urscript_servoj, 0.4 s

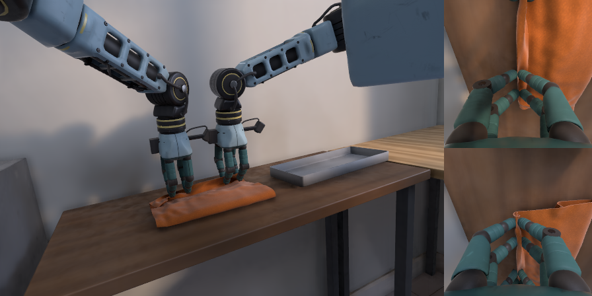R joints 88 7 -108 80 -97 70 85, 492 16 35, 14 -2 -99, -98 16 -14, 0, tips 19 -10 131, 19 7 132, -19 9 131, -19 -7 131. L joints 95 35 -117 94 -94 61 -128, 514 147 34, 13 -2 -99, -98 15 -13, 0, tips 19 7 132, 19 -9 131, -19 -4 131, -19 10 131. Torso joints 641. Base. Camera -17 326 216, 85 -49 -18, -51 -85 -11
servoj([1.5388, 0.1294, -1.8929, 1.3945, -1.6940, 1.2288, 1.4778]) # right
rq_move(255) # right
set_thumb([0.019, -0.010, 0.131]) # right
set_index([0.019, 0.007, 0.132]) # right
set_middle([-0.019, 0.009, 0.131]) # right
set_ring([-0.019, -0.007, 0.131]) # right
servoj([1.6588, 0.6039, -2.0399, 1.6438, -1.6438, 1.0641, -2.2276]) # left
rq_move(255) # left
set_thumb([0.019, 0.007, 0.132]) # left
set_index([0.019, -0.009, 0.131]) # left
set_middle([-0.019, -0.004, 0.131]) # left
set_ring([-0.019, 0.010, 0.131]) # left
set_torso([0.641])
set_base([0.000, 0.000, 0.0000])

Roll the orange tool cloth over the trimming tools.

servoj([1.4994, 0.1144, -1.8731, 1.3021, -1.6322, 1.2359, 1.3745]) # right
set_thumb([0.019, 0.004, 0.124]) # right
set_index([0.019, -0.015, 0.119]) # right
set_middle([-0.019, -0.011, 0.120]) # right
set_ring([-0.019, 0.014, 0.120]) # right
servoj([1.6244, 0.5587, -2.0269, 1.5461, -1.5731, 1.0960, -2.3030]) # left
set_thumb([0.019, -0.008, 0.124]) # left
set_index([0.019, 0.012, 0.121]) # left
set_middle([-0.019, 0.015, 0.120]) # left
set_ring([-0.019, -0.009, 0.121]) # left
set_base([0.000, 0.000, -0.0005])
